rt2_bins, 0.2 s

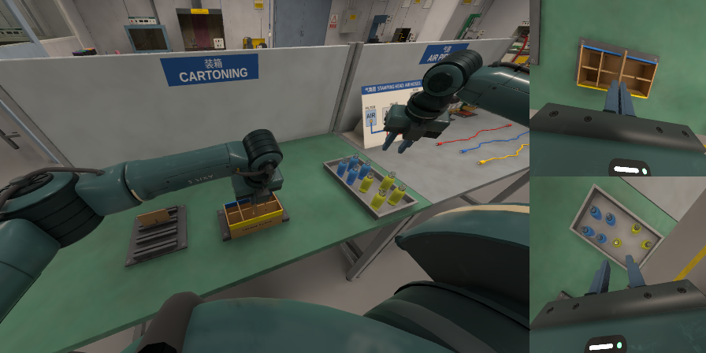R 362 -538 231, 25 -25 -94, -70 -71 1, 29. L 419 -134 127, 32 -1 -95, -5 -100 0, 2. Base. Head -23 41. Camera 107 -33 497, 69 -29 -66, -39 -92 0

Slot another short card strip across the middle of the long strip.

0 128 128 128 128 128 128 188 128 128 114 128 128 128 255 128 128 128 128 128
